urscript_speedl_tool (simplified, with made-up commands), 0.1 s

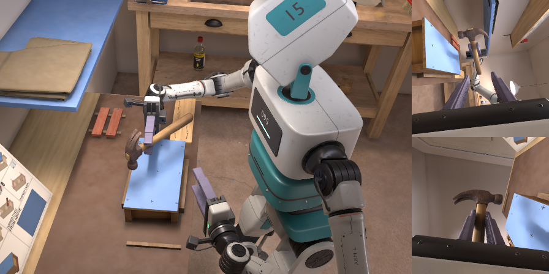R -115 916 982, 1 0 -100, 0 100 0, 24. L 33 898 833, -35 0 94, 0 -100 0, 57. Base. Camera 1974, 4 66 75, 100 -6 0

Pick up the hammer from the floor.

right: speedl(in_tool([0.000, 0.000, 0.000, 0.00, 0.00, 0.00]), a=5)
right: rq_move(254)
left: speedl(in_tool([0.000, 0.000, 0.000, 0.00, 0.00, 0.00]), a=5)
left: rq_move(142)
set_base([0.094, -0.001, -0.45])
